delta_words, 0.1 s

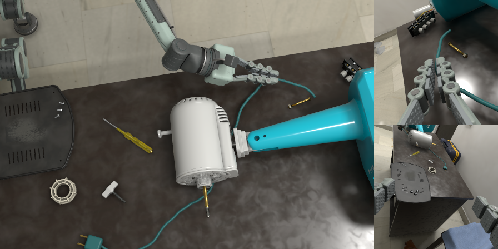R -849 1013 459, 91 31 -26, -20 -21 -96, 116. L 151 1273 551, 90 43 -4, -8 7 -99, 5. Camera 1976, -4 95 32, 100 4 0

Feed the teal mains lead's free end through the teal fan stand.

R right 0 L right 2 up 47 near 7 tipaway 8 cw 8 tipright 1 close 5
